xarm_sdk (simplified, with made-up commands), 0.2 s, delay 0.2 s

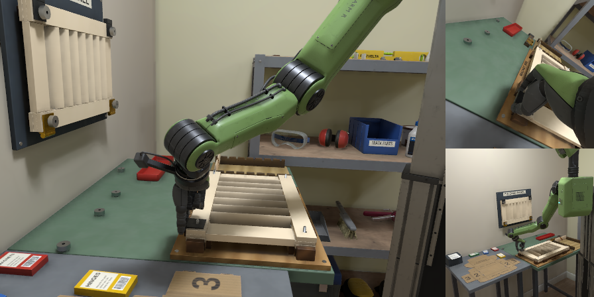R 344 -488 47, 1 -7 -100, -87 -50 2, 18, tips 16 24 124, 15 69 125, 7 44 63, -10 43 55. Base. Camera 853 -73 364, -82 -52 -23, -55 84 4
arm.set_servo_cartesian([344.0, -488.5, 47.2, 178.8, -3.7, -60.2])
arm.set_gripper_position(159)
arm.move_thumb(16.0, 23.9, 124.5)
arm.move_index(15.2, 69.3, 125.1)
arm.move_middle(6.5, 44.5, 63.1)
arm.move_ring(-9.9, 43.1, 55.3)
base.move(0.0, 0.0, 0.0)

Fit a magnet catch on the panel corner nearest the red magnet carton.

arm.set_servo_cartesian([340.8, -490.7, 47.2, 178.3, -3.9, -60.2])
arm.set_gripper_position(24)
arm.move_thumb(17.1, 41.3, 120.4)
arm.move_index(17.5, 52.3, 120.5)
arm.move_middle(6.5, 44.5, 63.0)
arm.move_ring(-9.9, 43.2, 55.2)
base.move(0.1, 0.0, 0.0)
